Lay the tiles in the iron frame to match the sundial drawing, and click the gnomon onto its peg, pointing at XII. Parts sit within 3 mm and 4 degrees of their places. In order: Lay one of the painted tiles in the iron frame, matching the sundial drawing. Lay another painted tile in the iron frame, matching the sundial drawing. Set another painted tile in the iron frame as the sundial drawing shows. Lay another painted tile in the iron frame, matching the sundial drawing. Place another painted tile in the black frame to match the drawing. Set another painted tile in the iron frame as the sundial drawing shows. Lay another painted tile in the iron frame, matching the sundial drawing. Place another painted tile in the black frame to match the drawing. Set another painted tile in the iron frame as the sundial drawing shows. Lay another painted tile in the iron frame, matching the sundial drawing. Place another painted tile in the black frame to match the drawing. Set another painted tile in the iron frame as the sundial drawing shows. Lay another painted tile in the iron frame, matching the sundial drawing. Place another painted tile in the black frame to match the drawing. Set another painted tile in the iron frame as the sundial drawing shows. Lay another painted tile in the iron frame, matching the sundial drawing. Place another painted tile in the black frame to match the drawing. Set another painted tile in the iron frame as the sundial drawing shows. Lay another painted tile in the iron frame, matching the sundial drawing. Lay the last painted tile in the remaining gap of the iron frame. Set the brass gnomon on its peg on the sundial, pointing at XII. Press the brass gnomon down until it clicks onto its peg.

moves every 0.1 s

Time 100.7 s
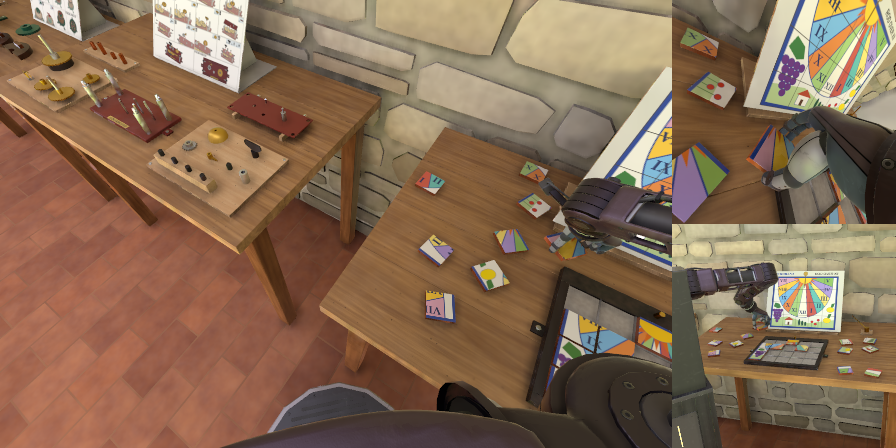C556 R621633325500600500598500522052t513507605i520572605m505572605r491536548l482535543e617556264

R513499469499521500500
R513500470499521500500
R513499470499521500500
R513500470500521500500
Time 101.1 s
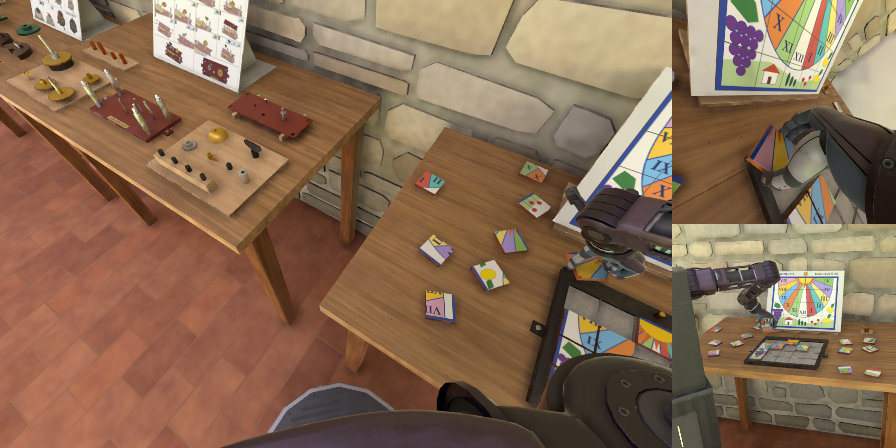C556 R626633314500600500600500494052t513507605i520572605m505572605r491536548l482535543e618554260

R513499470500521500500
R513499470500522500500e501492491
R513499470499522500500
R512501471499521500500
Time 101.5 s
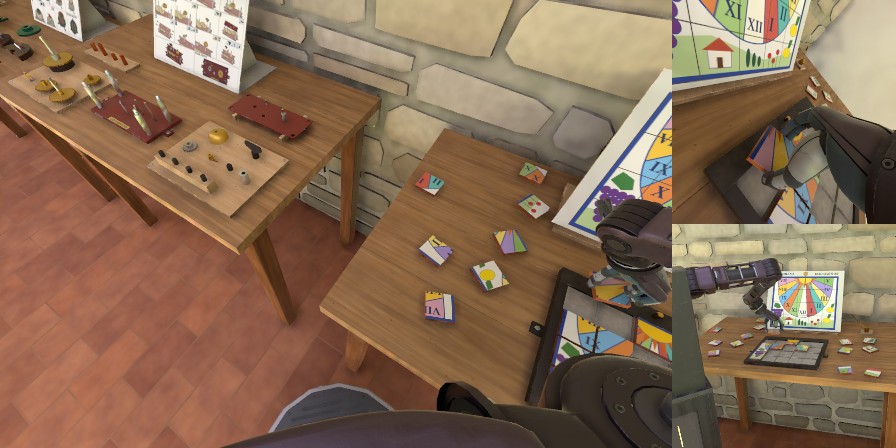C556 R631634302499600500594500466052t513507605i520572605m505572605r491536548l482535543e618552256

R511504473500519500500
R510506477500516499500
R508508482500513499500
R505509487499509500500
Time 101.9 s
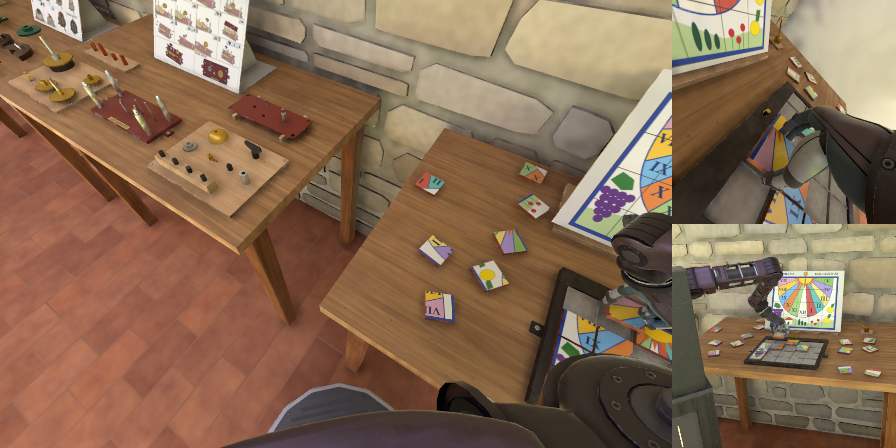C556 R635637294500600500585500448052t513507605i520572605m505572605r491536548l482535543e618551254

R503508492500506500500
R501506496
R499503499500501500500
hold
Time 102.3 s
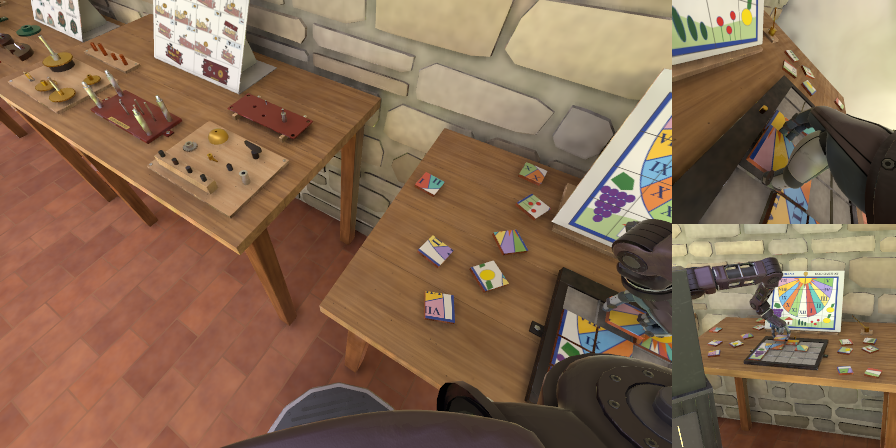C556 R636639292500600500583500444052t513507605i520572605m505572605r491536548l482535543e618551254

R499499500
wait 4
R499499501
hold
hold
hold
R498501500497500500500
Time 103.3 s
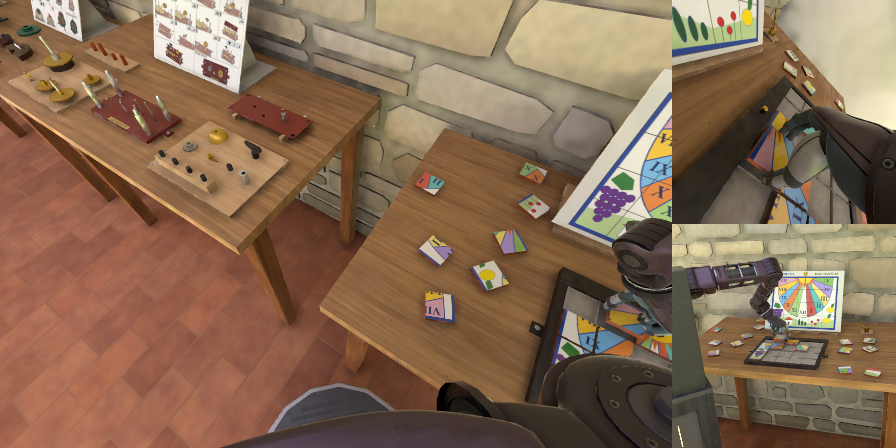C556 R636639292500600500583500444052t513507605i520572605m505572605r491536548l482535543e618551254

R498503501494500499500
R498504502493500499500
R499505501493500499500
R499504501494500499500
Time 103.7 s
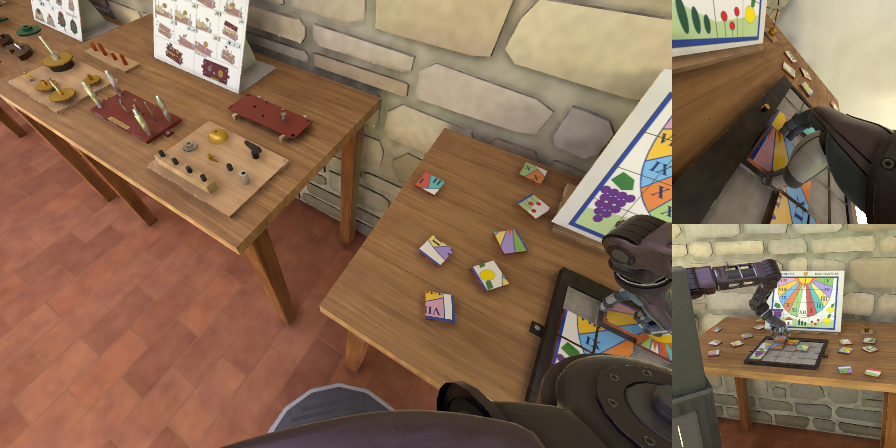C556 R636641293500600492583495445052t513507605i520572605m505572605r491536548l482535543e618553258

R499504500494500499500
R497504500495500500500
R497504499496500500500
R498503500
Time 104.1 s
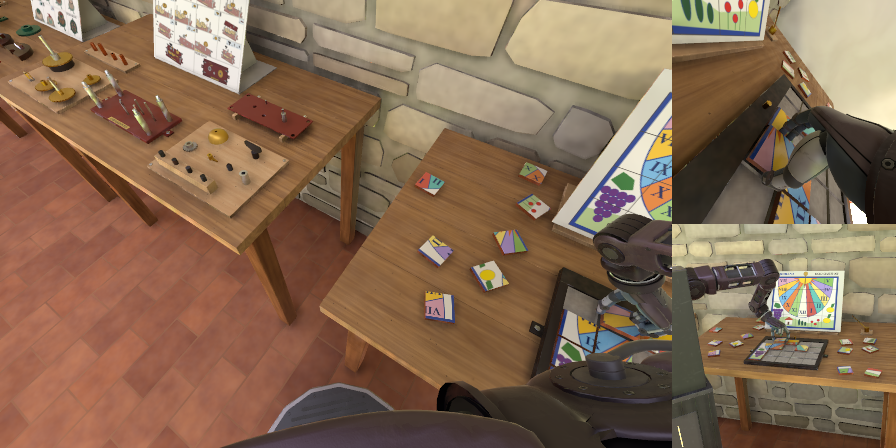C556 R635642292500599486583492445052t513507605i520572605m505572605r491536548l482535543e617554263

hold
R500500501
hold
hold
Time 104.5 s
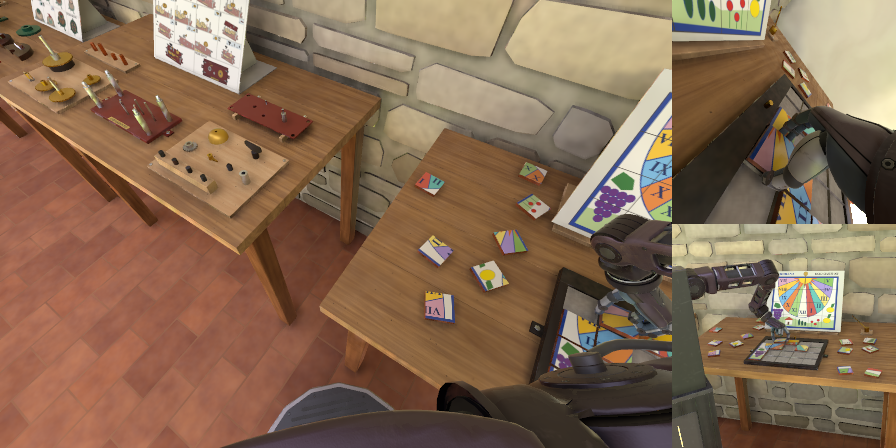C556 R636643292500599485583491445052t513507605i520572605m505572605r491536548l482535543e617554263

R499499501
hold
hold
hold
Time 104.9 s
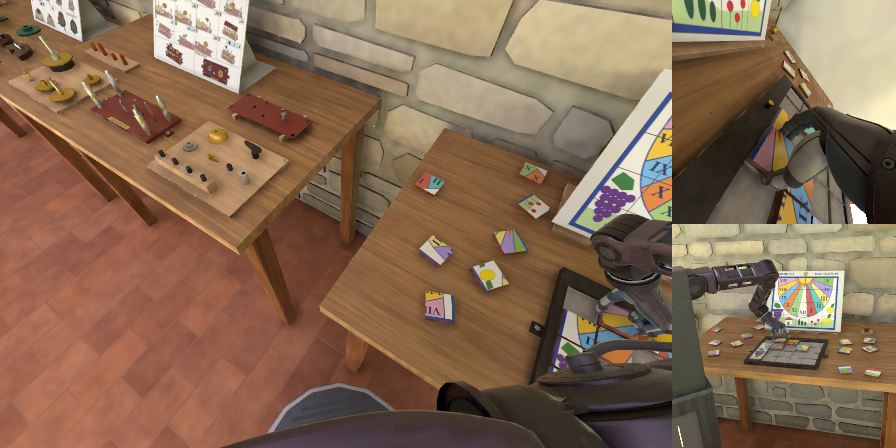C556 R636643293500599485583491445052t513507605i520572605m505572605r491536548l482535543e617554264

Rt500505500i500498500m500497500
Rt500501500i500499500m500499500
Rt500498500i500502500m500502500
Rt500496500i500504500m500504500
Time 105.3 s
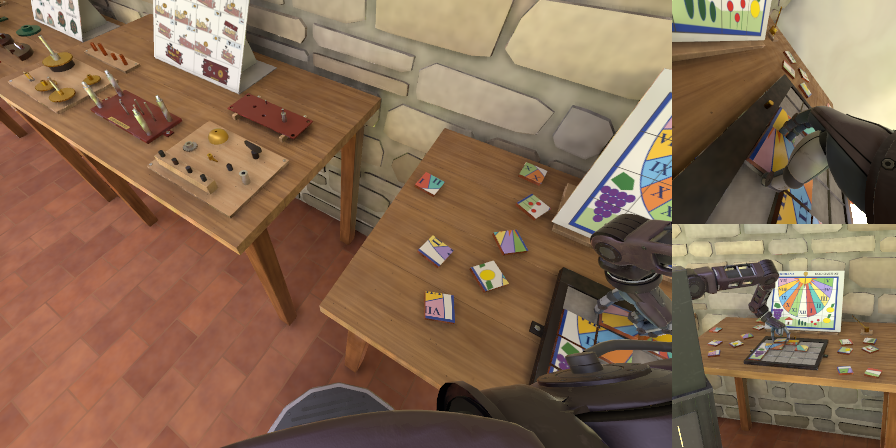C556 R636643293500599485583492445055t513505605i520573605m506573605r491536548l482535543e617554264

Rt500496500i500505500m500505500
Ri500503500r500500501l500500501
Rt500498500l500498502
Rr500499505l501497503
R499498500r500500504l501498504
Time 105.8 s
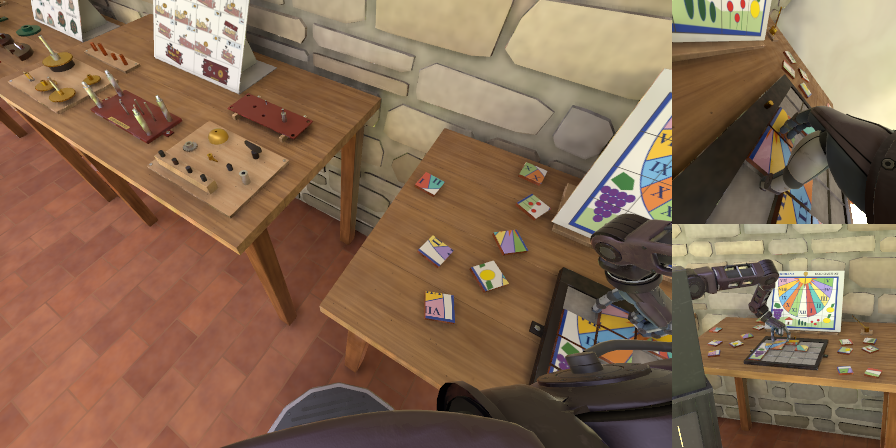C556 R636643293500599485583492445062t513502605i520577606m506577605r491535549l481534544e617554264

R499494500r500499503
R499490500r500500502
R499489500l500500501e498485506
R499491500r500500502l500500501
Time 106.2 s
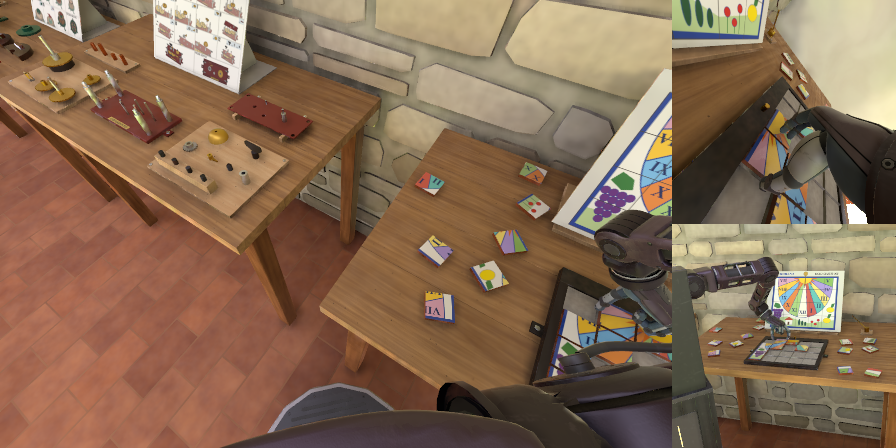C556 R636640293501599485583491445063t513501605i520577606m506577605r491535553l482533548e617551264

Rl500500501
Rl500500502
Rr500500501
hold
Rt500497500i500503500m500503500r500499501
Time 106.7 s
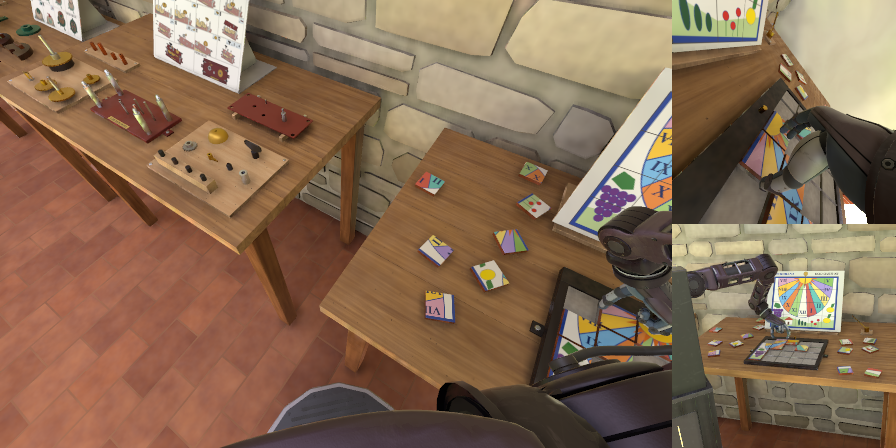C556 R636639293501599485583491445063t513501605i520577606m506577605r491535555l482533550e616548265

R499497500501498500500t500494500i500506500m500506500
R499494500502496500500
R499491499504492500500
R499489499506488501500
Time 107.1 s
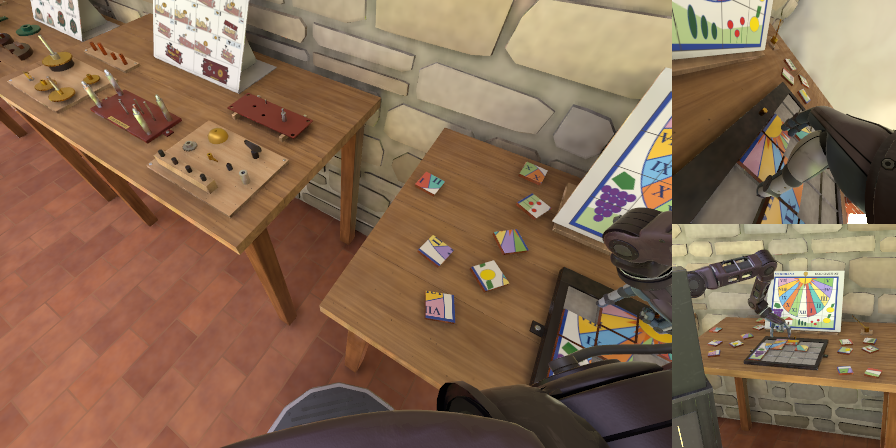C556 R636637293501599489587493451075t513496605i520583605m506583605r491534555l482533550e616544266

R499489498508484501500
R499490499508482502500
R499494499506480502500
R499497499504480502500
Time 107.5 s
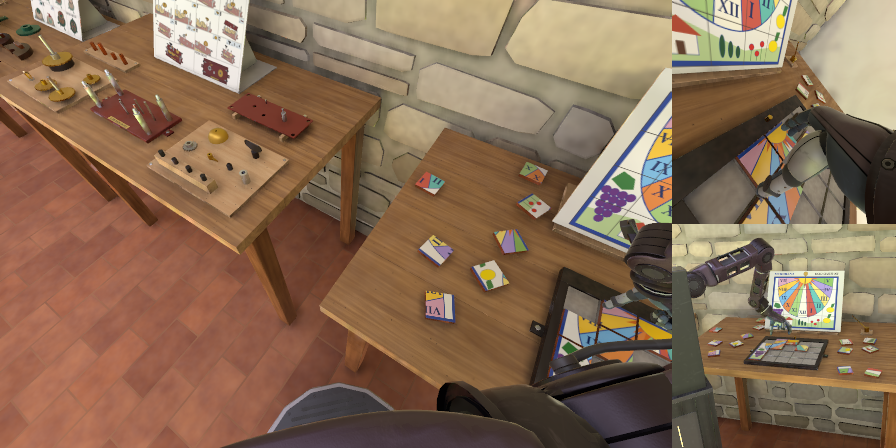C556 R636634293501600498596499473075t513495605i520583605m506583605r491534555l482533550e614533266

R499499499503480501500
R499499500501480501500
R496499504500479500500
R493499509500479500500
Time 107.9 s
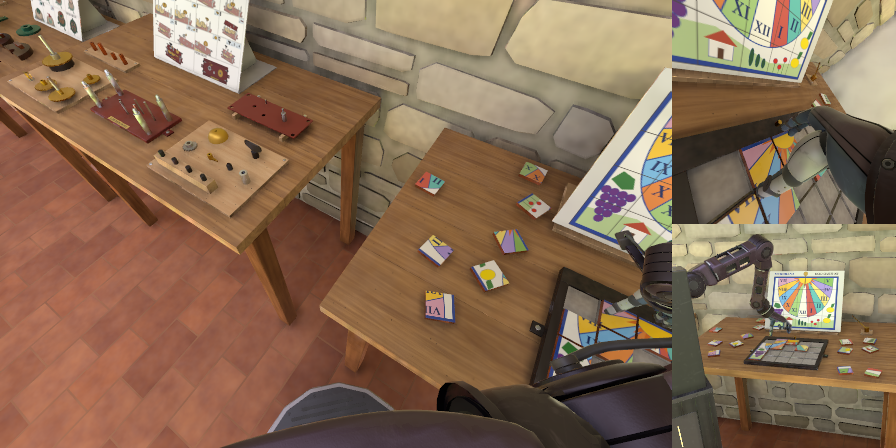C556 R635633294500600500600500500075t513495605i520583605m506583605r491534555l482533550e613529265

R487500519500480500500e500500503
R483500528500480500500
R478500539500480500500
R475500546501480500500
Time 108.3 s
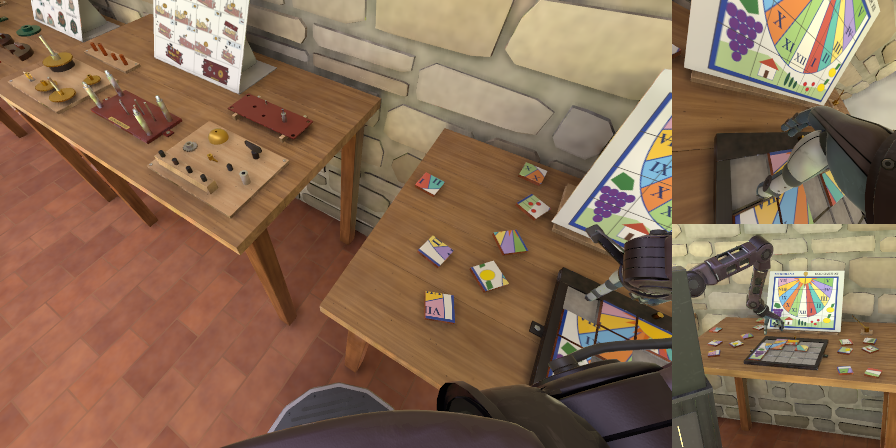C556 R629634305500600500596500527075t513495605i520583605m506583605r491534555l482533550e613531266

R474500551501481500500
R476499552500482500500
R478500553500485500500e506536503
R480500555501489500500e508555497
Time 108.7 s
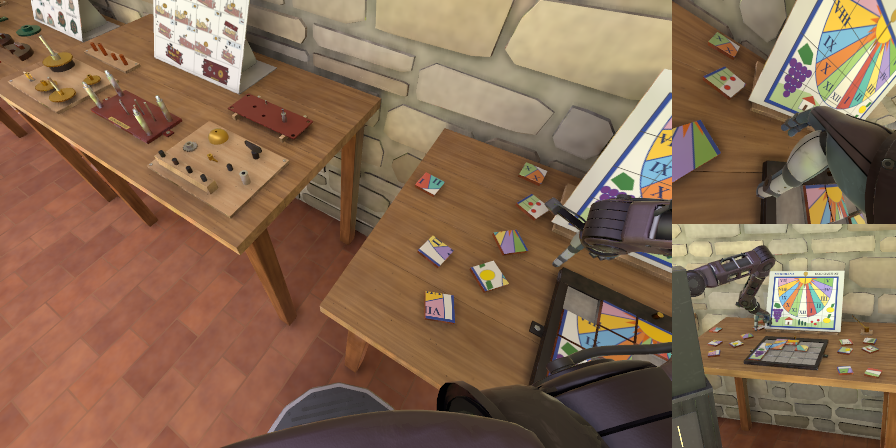C556 R620634325500600499588500547075t513495605i520583605m506583605r491534555l482533550e615541267

R485500556501494500500e505585488
R491499555
R496501555
R499502556501499500500
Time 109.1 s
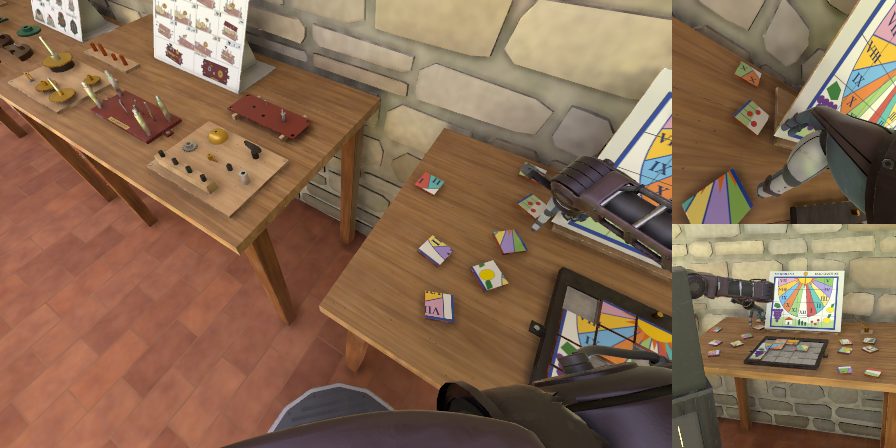C556 R618634346499600500586501550075t513495605i520583606m506583605r491534555l482533550e613574267

R502504554
R507506548
R510508537
R510509526
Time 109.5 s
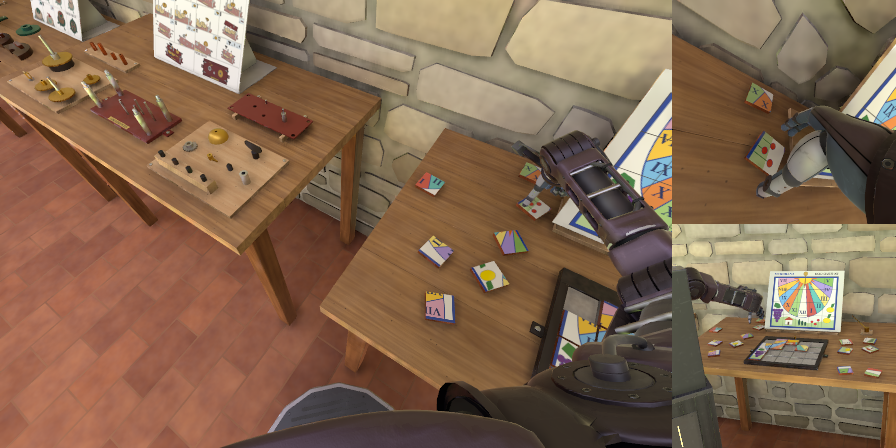C556 R621637362499600499586501551075t513495605i520583606m506583605r491534555l482533550e602587280

R507508515
R504506508
R501503503
R500501501
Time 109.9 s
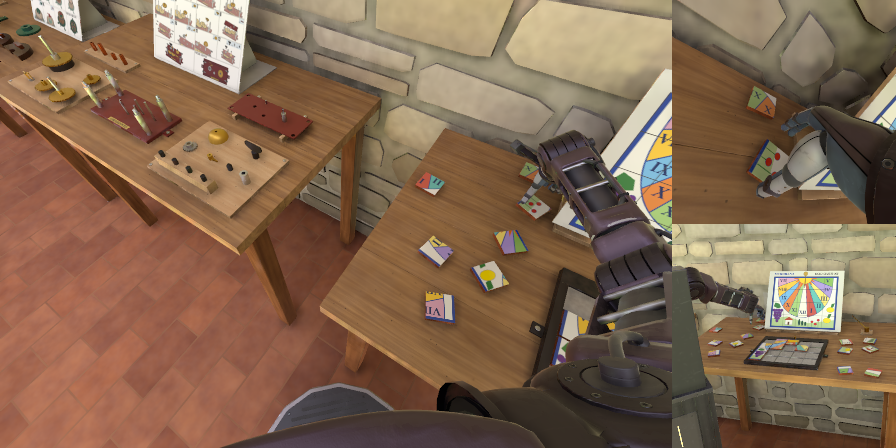C556 R623639366500600500586500551075t513495605i520583606m506583605r491534555l482533550e598588285

hold
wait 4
R500499498
hold
hold
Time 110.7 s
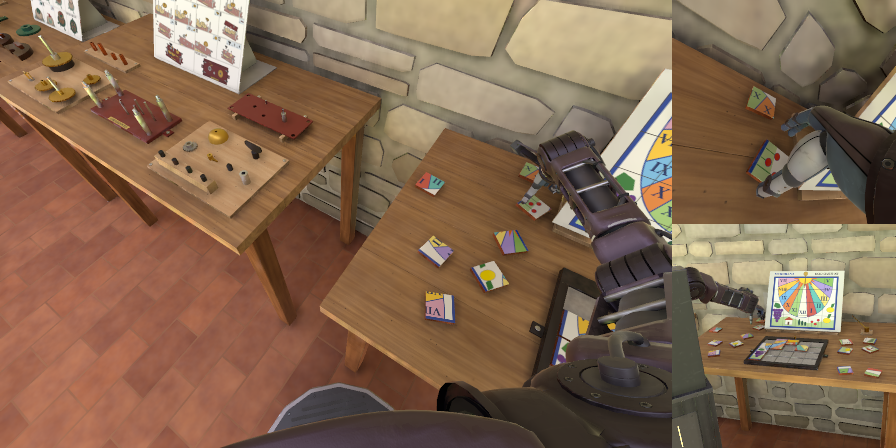C556 R623639366500600500586500551075t513495605i520583606m506583605r491534555l482533550e598588285

R499499499
hold
Rt500502500i499498500m500498500
R499505499t500505500i499496500m500495500
R499514499500500499500i500496500
R499520499t500504500i500496500m500495500
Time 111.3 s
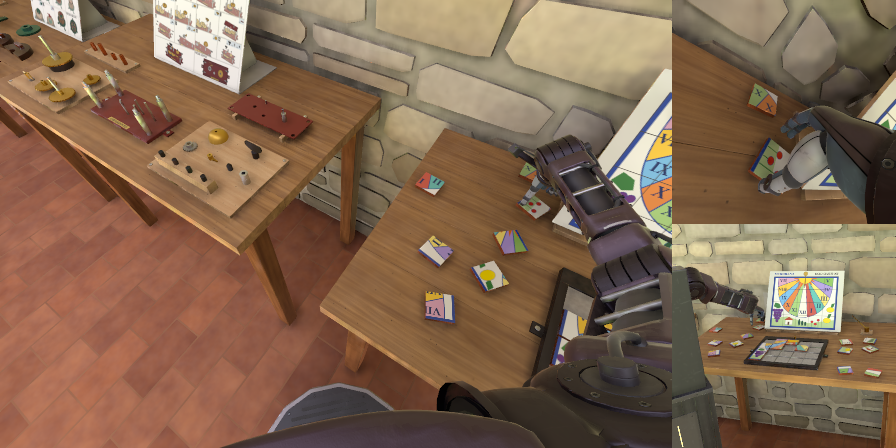C556 R623642365500600500586499551066t513500605i520579606m506579605r491534555l482533550e597589285

R499519499t500504500i500496500m500495500
R499513499t500504500i500496500m500495500
R499508499t500504500i500496500m500495500
R499504499t500504500i500496500m500495500
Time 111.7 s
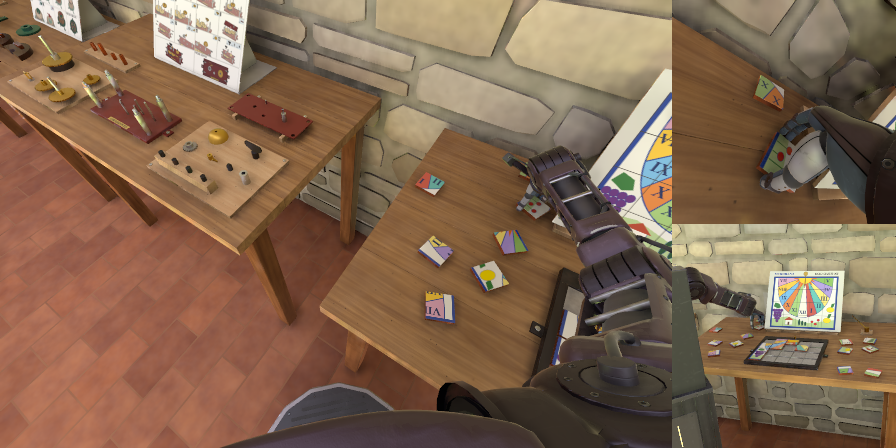C556 R623647365501600500586499551057t513504605i520574606m505573605r491534555l482533550e595591286

Rt500504500i500496500m500495500
R499500499t500504500i500496500m500498500
Rt500499500i500496500m500501500
Rt500502500i500499500m500498500
Rt500507500i500498500m500495499r500500499l501500499
Rt500513500i500496500m500493499r500500497l501500498
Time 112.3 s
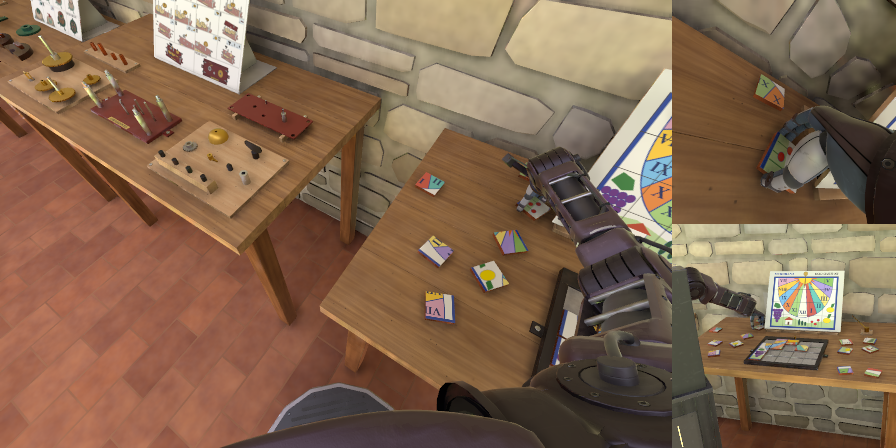C556 R623648365501600500586499551053t513506605i520571606m506571605r491534555l482533550e595591286

Rt500513500i500495500
Rt501513499i499494500m500493499l501500498
Rr500500498l501500498
Rr500500498
R499497500t500511499m499494499r500500498l500500498
R499489499t500510500i500496500r500500498l500500498
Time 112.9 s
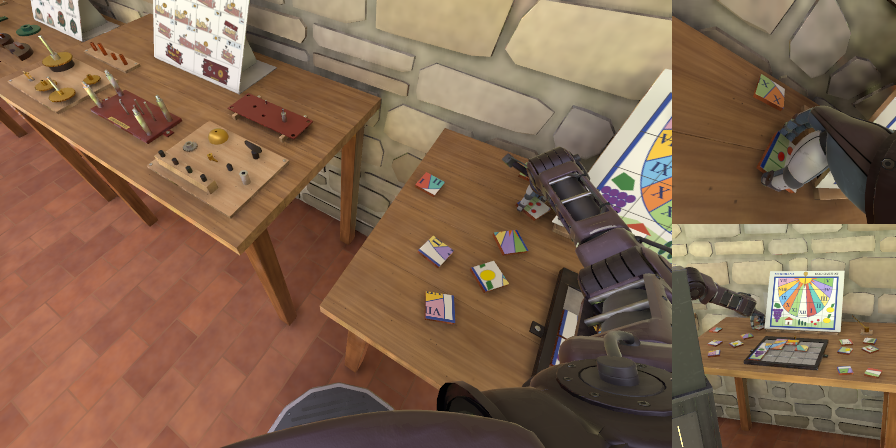C556 R623648365501600500586499551052t513507605i520571606m506571605r492534551l483533546e595591286

R499479499t500509500r500500498
R500469499m500495500r500500498l500501498
R499462500t500509500r500501498
R499458500
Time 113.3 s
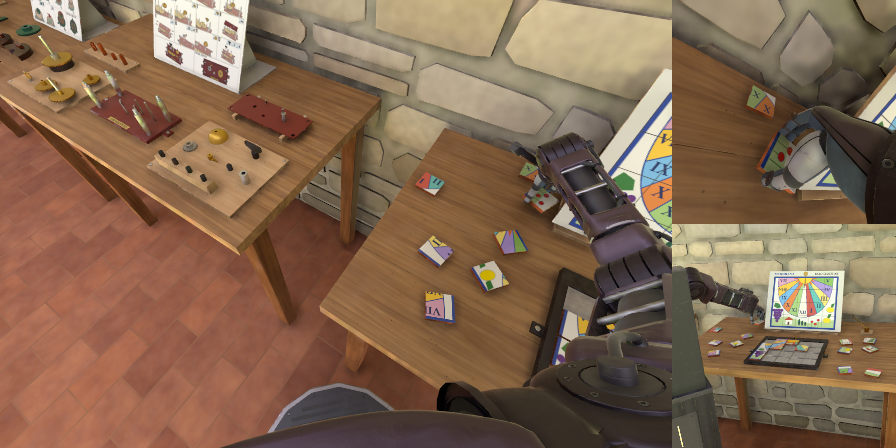C556 R623638365501600501586499551052t513506605i520571606m505571606r492534549l482533544e598588284

R499459499499499501500t500508500i500497500l500501499
R499461499499497501500r500501499e511481499
R499464499500494501500e513478497
R499470499500490500500m500496499r500501500e514478494
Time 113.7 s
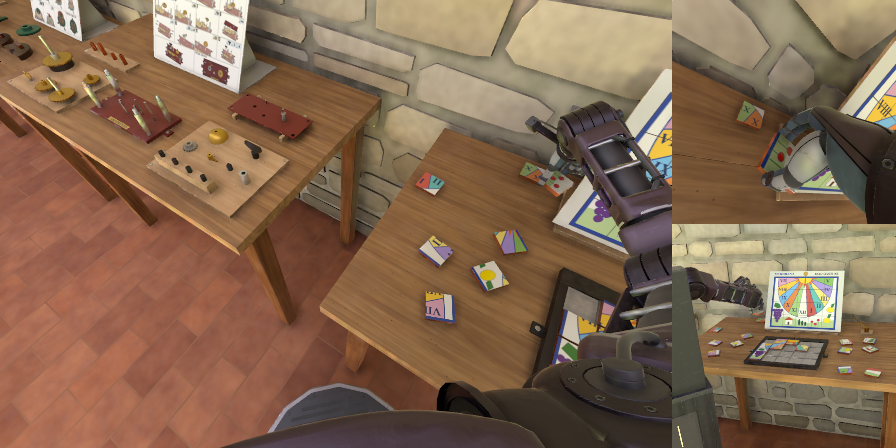C556 R623625365500600500585500553052t513506605i520571606m505571606r492535548l482534543e603581284

R499477499500487500500e512482492
R500486499500483500500
R500492498500481500500
R500497492500480500500
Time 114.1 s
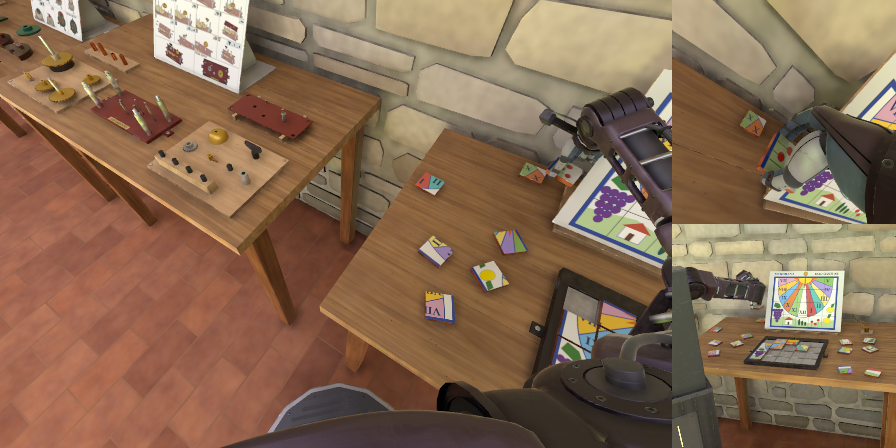C556 R623617365500600500571500570052t513506605i520571606m505571605r492535548l482534543e607575280

R501499483500480500500
R503499471500481500500
R504498461500481500500
R503498453500480500500e516409470
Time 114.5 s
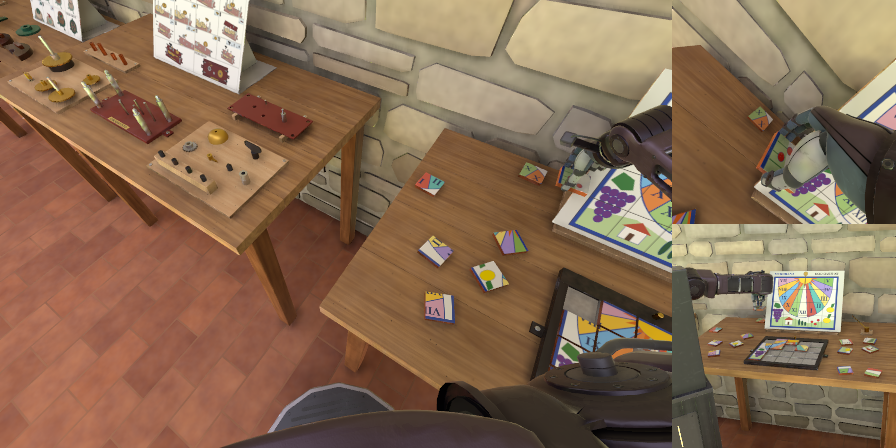C556 R624617356501600500551499586052t513506605i520571606m505571605r492535548l482534543e615563268

R501498448500479501500e503402480
R503499444499480501500e493417486
R505499442499481502500e486434492
R507499443500482500500e477440509
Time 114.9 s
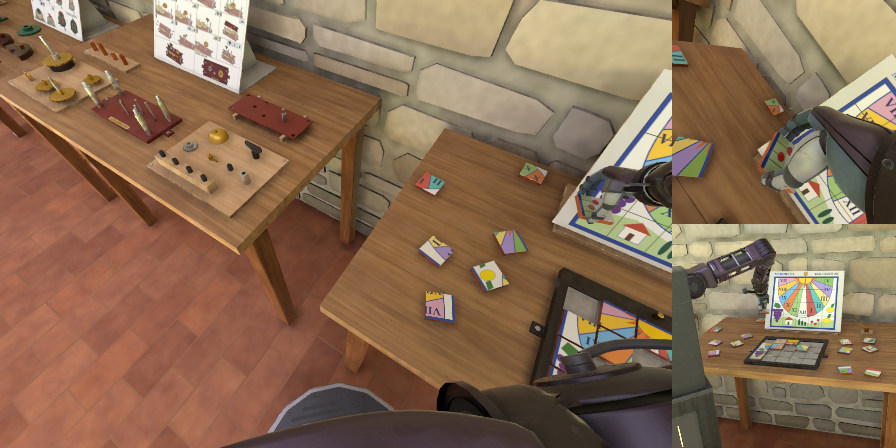C556 R625617336500600500525500597052t513506605i520571606m505571605r492535548l482534543e614531262

R506498444500482500500e477452513
R502499444499481500500e484470507
R500501443499480502500e492483498
R503500442499480501500
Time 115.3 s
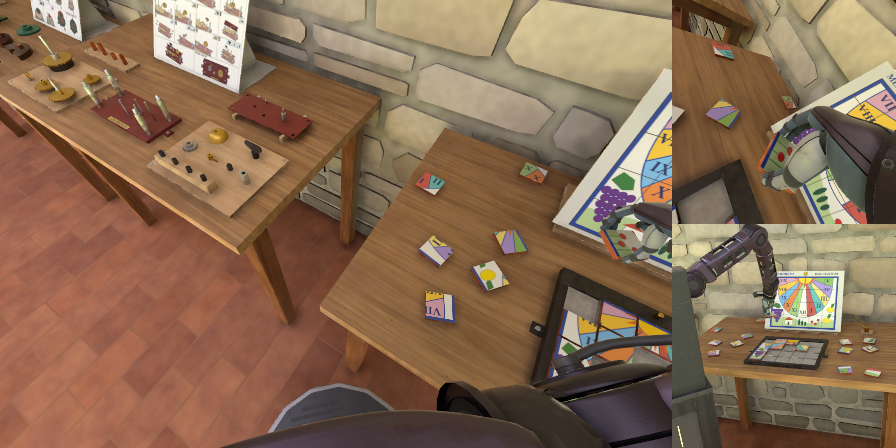C556 R628616315501600501501499600052t513506605i520571606m505571605r492535548l482534543e608517263

R504500443499480501500
R504500442499480500500
R504501443499480500500
R505501443499480500500
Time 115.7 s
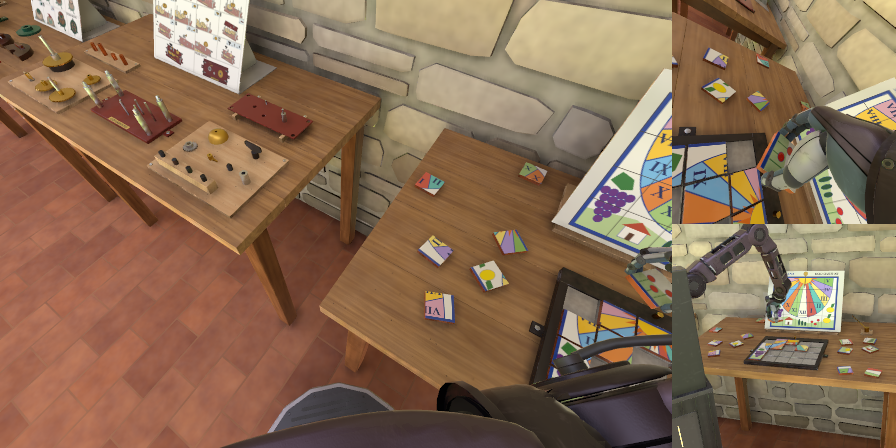C556 R629616297500600501479499598052t513506605i520571606m505571605r492535548l482534543e608515259

R505501443499479500500
R504501443499479500500
R504501443499479500500
R504502443499480500500
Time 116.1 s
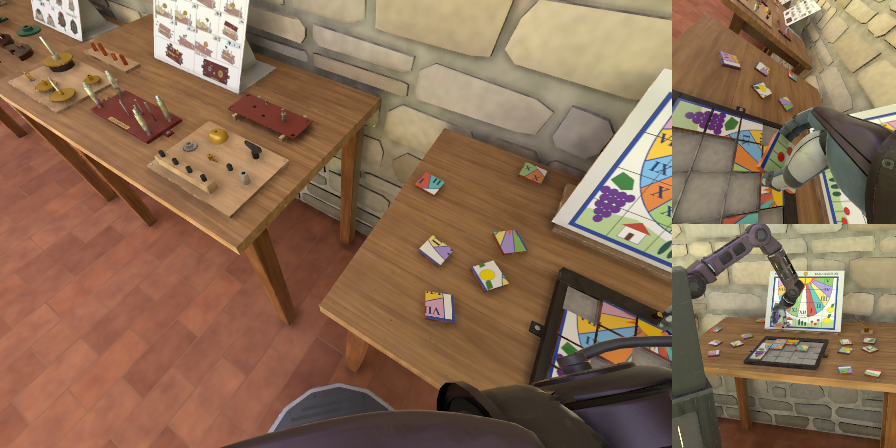C556 R631616276501600501453499589052t513506605i520571606m505571605r492535548l482534543e609517256

R504505444498480501500
R504512444498480501500
R504521445499480500500
R504531450499482500500
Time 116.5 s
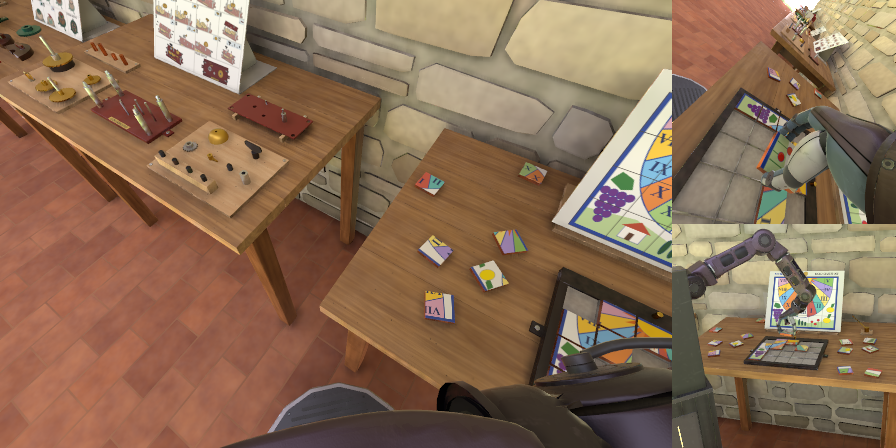C556 R633619255500600501432499574052t513506605i520571606m505571605r492535548l482534543e614525252

R503537456499484500500
R502538467499487500500
R500535477499491499500e508548508
R499527487499494499500
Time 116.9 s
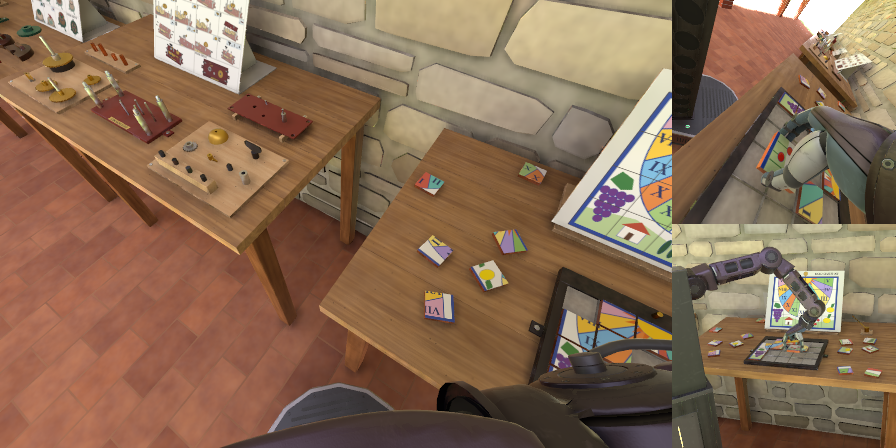C556 R634632239499600501419499559052t513506605i520571606m505571605r492535548l482534543e618543253

R499518493
R499509497
hold
hold
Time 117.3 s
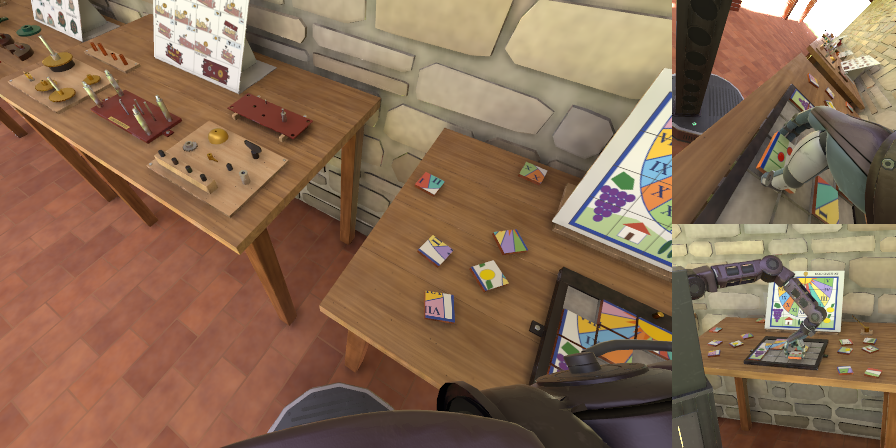C556 R635639236500600501417500556052t513506605i520571606m505571605r492535548l482534543e618549254

hold
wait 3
R498499502
hold
hold
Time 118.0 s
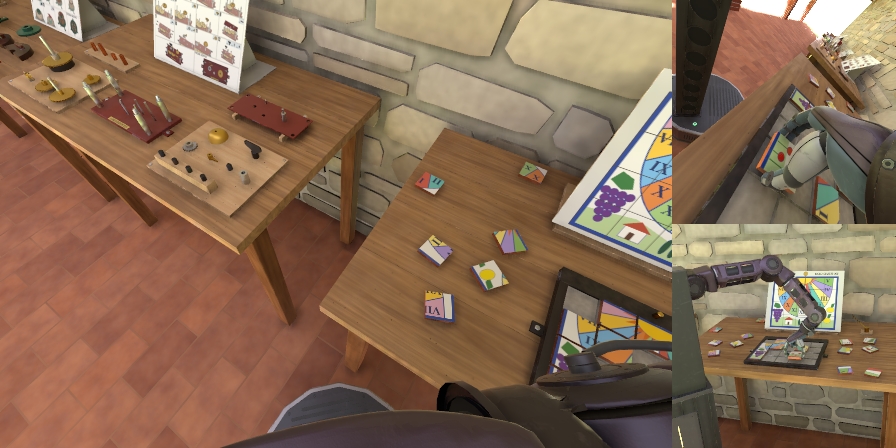C556 R634639236500600500417500556052t513506605i520571606m505571605r492535548l482534543e618548254

hold
R498504501502500498500
R497509501505500497500
R496511501505500497500
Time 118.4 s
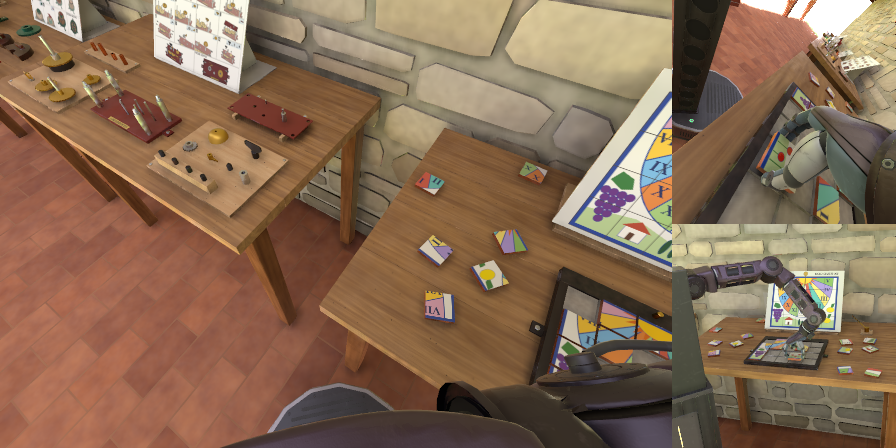C556 R634640237502600503417500556052t513506605i520571606m505571605r492535548l482534543e618550254

R497508501504500497500
R498505501
R498503500
R498501500
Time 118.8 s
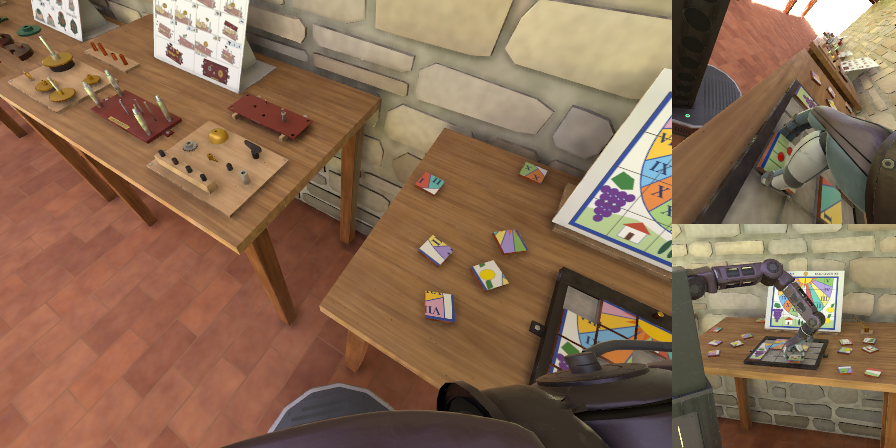C556 R634643237504600506417500556052t513506605i520571606m505571605r492535548l482534543e618553254

R498500499
hold
hold
hold
Rt500506500m501497500
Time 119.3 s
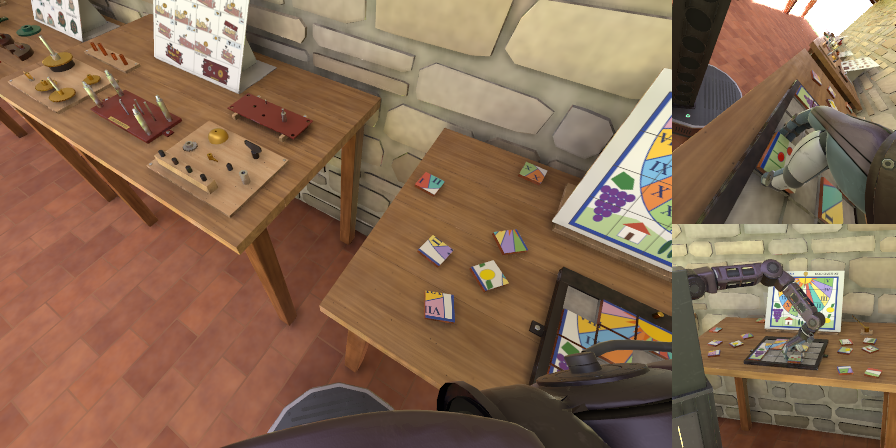C556 R634643236504600506417500556052t513506605i520571606m505571605r492535548l482534543e618553254

Rt500502500i500499500m500499500
Rt500499500i500501500m500501500
Rt500497500i500503500m499503500
Rt500496500i500505500m500504500
